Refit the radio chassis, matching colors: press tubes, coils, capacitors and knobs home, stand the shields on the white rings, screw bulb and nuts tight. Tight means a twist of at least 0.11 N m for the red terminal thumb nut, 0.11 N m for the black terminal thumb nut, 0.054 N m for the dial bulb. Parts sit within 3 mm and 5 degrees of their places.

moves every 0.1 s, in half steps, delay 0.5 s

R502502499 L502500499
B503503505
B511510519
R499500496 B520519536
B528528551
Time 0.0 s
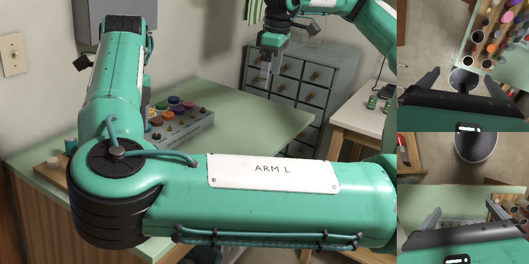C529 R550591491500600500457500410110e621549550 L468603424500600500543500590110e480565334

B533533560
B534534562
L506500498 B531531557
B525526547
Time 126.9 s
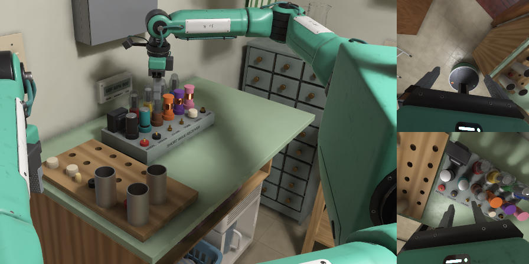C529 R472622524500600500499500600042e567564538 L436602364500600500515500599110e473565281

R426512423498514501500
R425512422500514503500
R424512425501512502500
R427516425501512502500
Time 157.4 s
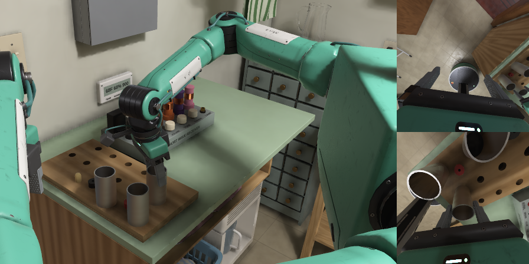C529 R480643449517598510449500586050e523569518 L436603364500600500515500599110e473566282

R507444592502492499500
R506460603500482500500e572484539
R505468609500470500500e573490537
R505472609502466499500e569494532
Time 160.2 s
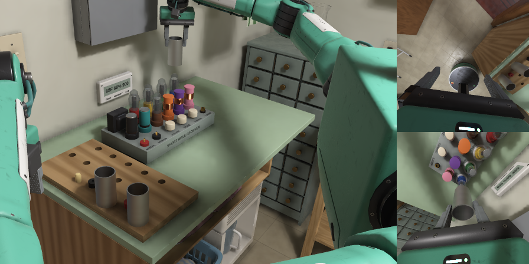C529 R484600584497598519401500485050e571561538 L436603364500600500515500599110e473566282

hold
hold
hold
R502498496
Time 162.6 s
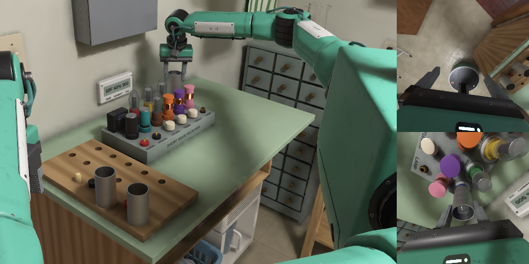C529 R484631585497598520401500485050e572568539 L436603364500600500515500599110e473566282

R502512499
R502510499
hold
R503502498
hold
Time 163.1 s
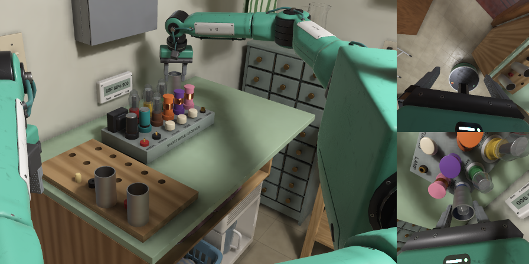C529 R485632585497598520401500485050e572568539 L436603364500600500515500599110e473566282

hold
R502506499
R502512499
R500514497
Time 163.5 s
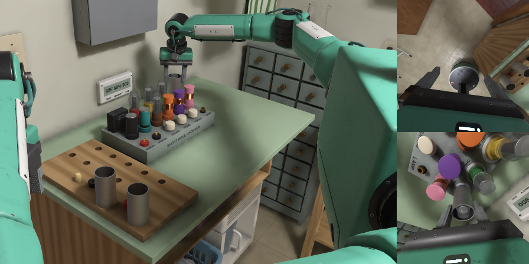C529 R485633585497598520401500485050e572568539 L436603364500600500515500599110e473566282

R500512497
R503508498
hold
hold
hold
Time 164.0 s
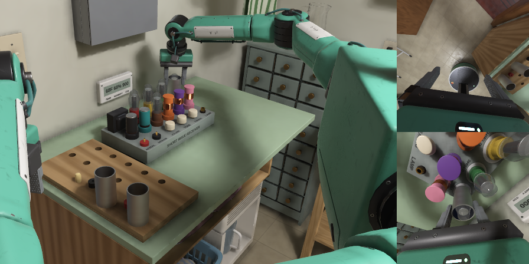C529 R485635585497598520401500485050e572569539 L436603364500600500515500599110e473566282

R502500499
R502500499500502500510
R502500499500500500509
hold
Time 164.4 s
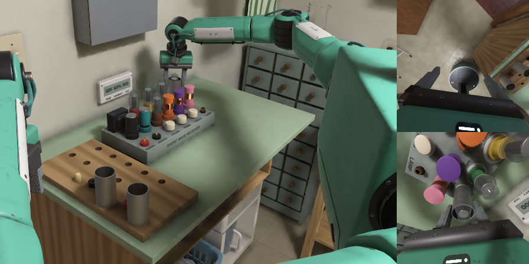C529 R485636585497598520401500485050e572569539 L436603364500600500515500599110e473566282

hold
hold
hold
R502476496
R501452494
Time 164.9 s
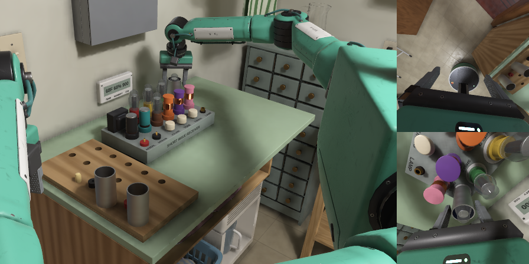C529 R484636585497598520401500485059e572569539 L436603364500600500515500599110e473566282

R498430484
R494422467e504476499
R484438436e503482500
R479462409500500500503e500492500
R477486398e494496499
R475496395
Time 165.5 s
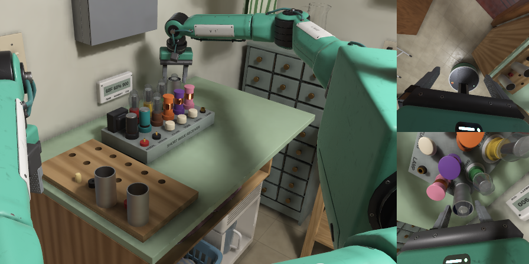C529 R484631585497598520401500485059e572568539 L436603364500600500515500599110e473566282

R475504392
R475506395
R475506395
R475504395
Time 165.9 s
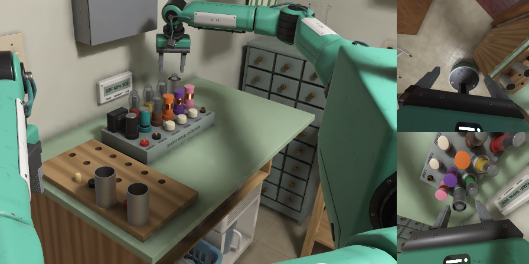C529 R481619572497598520401500485062e574565539 L436603364500600500515500599110e473566282

R476504393e457488491
R476506393
R475504395
R475506395
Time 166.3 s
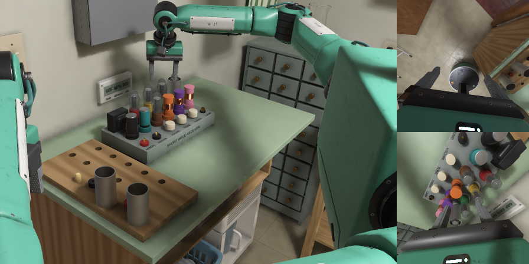C529 R476619550497598521401500485062e571564538 L436603364500600500515500599110e473566282

R475506395
R476506393
R476506393e433490474
R476506396500500500500e428486468
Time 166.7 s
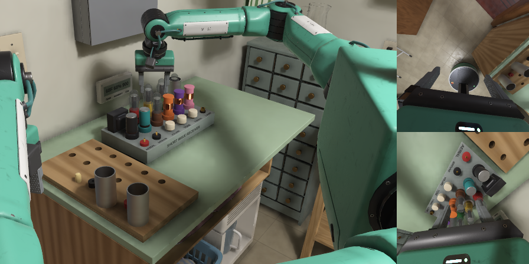C529 R470619527497598520401500485062e563563537 L436603364500600500515500599110e473566282

R475504395
R475506395
R476506396
R476506396
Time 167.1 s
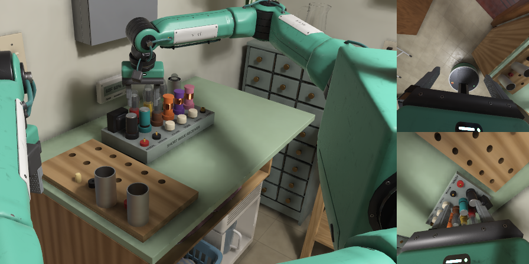C529 R464621504497598520401500485062e550562533 L436603364500600500515500599110e473566282

R476506396
R476510399e427498441
R476516406e437496443
R482522417
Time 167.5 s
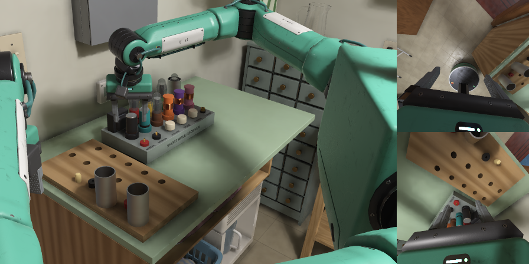C529 R458622481497598521401500485062e535560525 L436603364500600500515500599110e473566282

R488530440
R493536462
R498534484
R500524497
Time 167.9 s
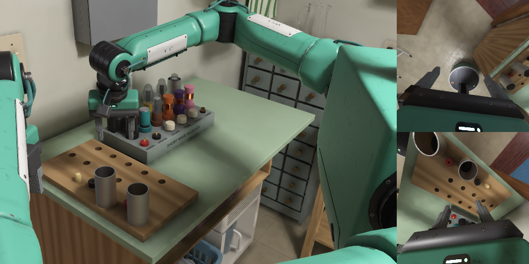C529 R453623459497598521401501485062e519560514 L436603364500600500515500599110e473566282

R503514500
hold
hold
hold
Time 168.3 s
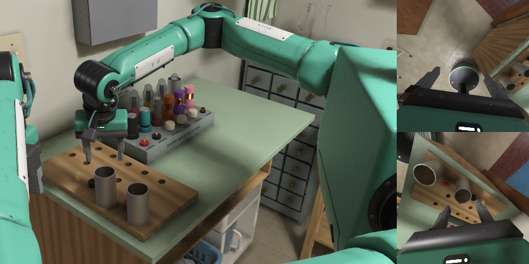C529 R450629445497598521401501485062e510562505 L436603364500600500515500599110e473566282

hold
R501500502
R502502503
hold
hold
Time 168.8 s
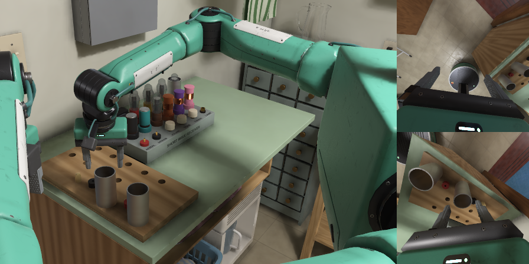C529 R449633445497598521401500485062e509564504 L436603364500600500515500599110e473566282

hold
R502516499
R502534499
R502542499
R503540500
R504532499
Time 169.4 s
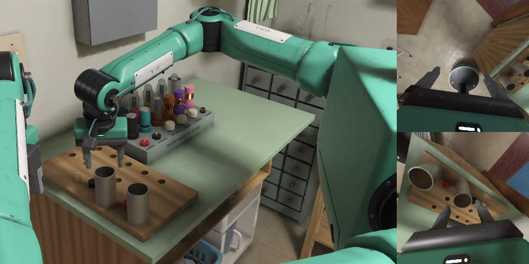C529 R449633445497598521401500485062e510564505 L436603364500600500515500599110e473566282

R502520499
R502510499
hold
hold
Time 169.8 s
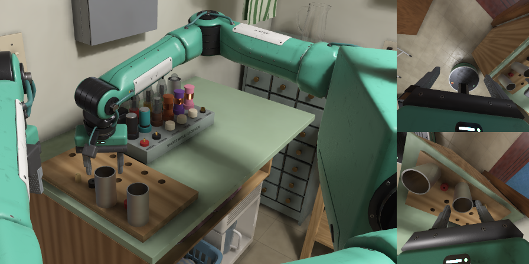C529 R449638445497598521401500485062e509566504 L436603364500600500515500599110e473566282

R503500500500500500483
hold
hold
hold
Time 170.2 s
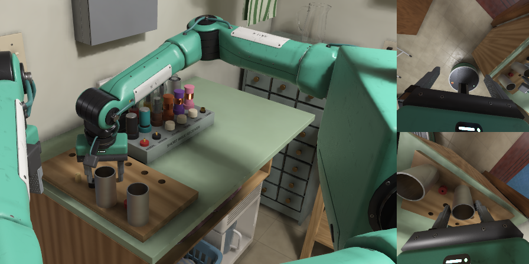C529 R449643445497598521401500485062e509569504 L436603364500600500515500599110e473566282

R502500499500500500495
hold
hold
hold
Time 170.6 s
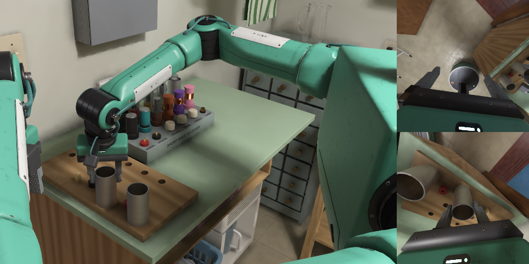C529 R450643445497598521401500485050e509569504 L436603364500600500515500599110e473566282

R503480500
R502454503
R505434519
R510426541
R515434567
R520448586e557472552
R522460598e564478554
R522468598e567486552
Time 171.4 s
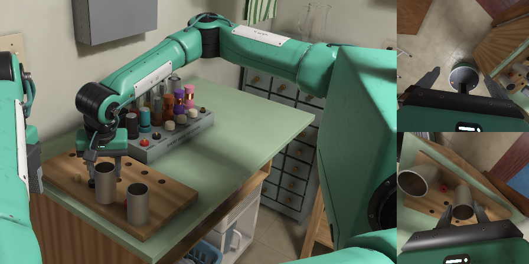C529 R449638445497598521401500485050e509567504 L436603364500600500515500599110e473566282

R523474599
R523476599
R521474601
R523474602
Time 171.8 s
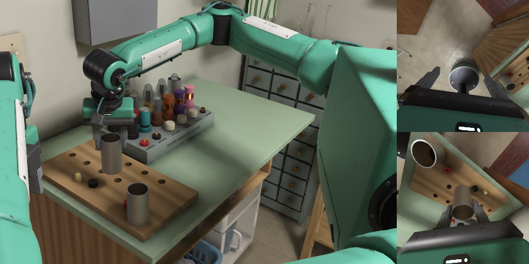C529 R452624459497598520401500485050e519560514 L436603364500600500515500599110e473566281

R521474601
R520474599e556494525
R521474601501502502500
R523474599
